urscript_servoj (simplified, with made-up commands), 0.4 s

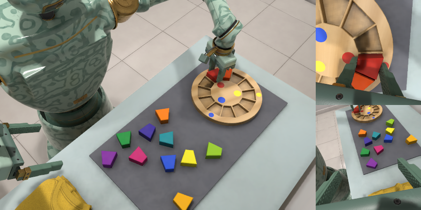R joints 72 54 -12 124 -100 112 -57, 444 -187 1012, 8 77 -63, 100 -6 5, 110. L joints 71 85 -49 119 127 -115 -32, 447 416 812, 0 0 -100, -97 24 0, 43. Torso joints 141. Base. Camera 825 -171 1600, -43 36 -83, 64 77 0
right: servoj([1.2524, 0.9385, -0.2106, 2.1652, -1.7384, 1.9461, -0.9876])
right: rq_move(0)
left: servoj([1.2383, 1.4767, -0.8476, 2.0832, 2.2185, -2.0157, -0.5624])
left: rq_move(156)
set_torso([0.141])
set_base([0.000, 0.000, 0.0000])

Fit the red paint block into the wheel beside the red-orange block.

right: servoj([1.2534, 0.9378, -0.2119, 2.1646, -1.7391, 1.9463, -0.9874])
left: servoj([1.2264, 1.4741, -0.8525, 2.0821, 2.1969, -1.9958, -0.5737])
left: rq_move(116)
set_base([0.000, 0.000, -0.0006])
